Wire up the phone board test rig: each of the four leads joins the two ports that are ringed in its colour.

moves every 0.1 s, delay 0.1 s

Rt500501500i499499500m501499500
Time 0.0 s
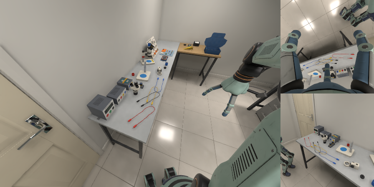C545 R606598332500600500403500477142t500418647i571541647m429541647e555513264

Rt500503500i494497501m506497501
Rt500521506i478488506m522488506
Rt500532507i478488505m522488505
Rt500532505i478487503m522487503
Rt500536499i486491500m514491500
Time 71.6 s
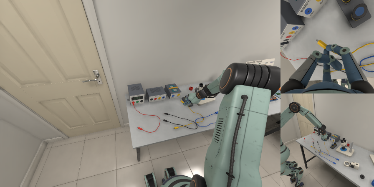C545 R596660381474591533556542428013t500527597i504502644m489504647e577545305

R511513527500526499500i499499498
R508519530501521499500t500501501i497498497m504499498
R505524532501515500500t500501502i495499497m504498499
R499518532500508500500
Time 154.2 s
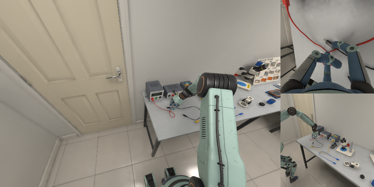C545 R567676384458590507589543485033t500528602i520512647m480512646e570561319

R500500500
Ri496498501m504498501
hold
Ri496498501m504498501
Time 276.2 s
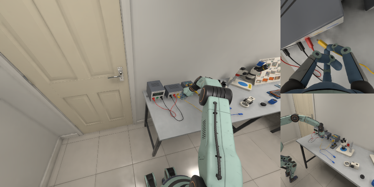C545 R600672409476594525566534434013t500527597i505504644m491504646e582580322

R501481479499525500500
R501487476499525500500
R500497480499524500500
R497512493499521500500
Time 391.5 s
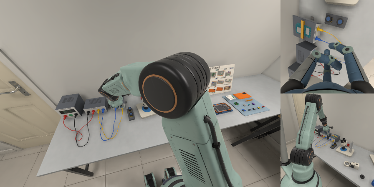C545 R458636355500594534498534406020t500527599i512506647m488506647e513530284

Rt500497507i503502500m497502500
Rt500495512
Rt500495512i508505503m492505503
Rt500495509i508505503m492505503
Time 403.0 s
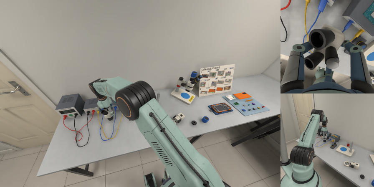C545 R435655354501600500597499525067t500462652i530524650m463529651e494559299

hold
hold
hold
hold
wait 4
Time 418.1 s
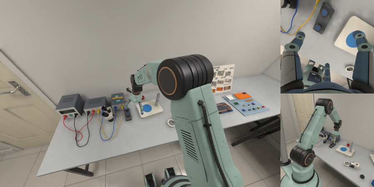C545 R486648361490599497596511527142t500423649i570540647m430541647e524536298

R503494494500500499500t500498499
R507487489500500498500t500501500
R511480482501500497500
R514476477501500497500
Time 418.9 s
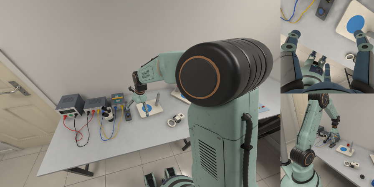C545 R495633348495600499596505527142t500418646i571541647m429541647e530524284

R515474475500500497500
R515475477500500497500
R512479481500500497500
R509484486
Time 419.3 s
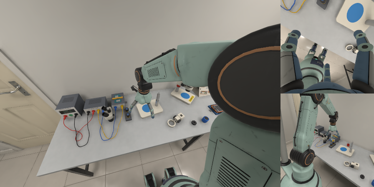C545 R501621338499600500596501527142t500418646i571541647m429541647e537516271

R505491492
hold
hold
hold
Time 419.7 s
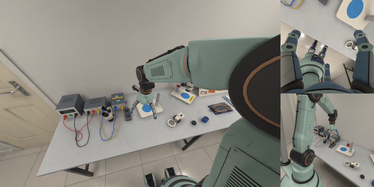C545 R503618334500600500596500527142t500418646i571541647m429541647e539514266

hold
hold
hold
hold
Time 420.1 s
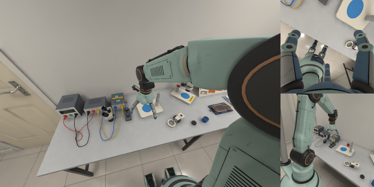C545 R503618335500600500596500527142t500418646i571541647m429541647e539514266

hold
hold
hold
hold
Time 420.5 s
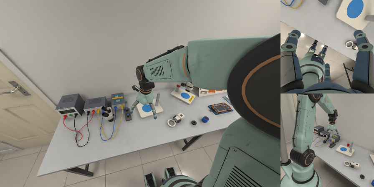C545 R503618335500600500596500527142t500418646i571541647m429541647e539514266

done
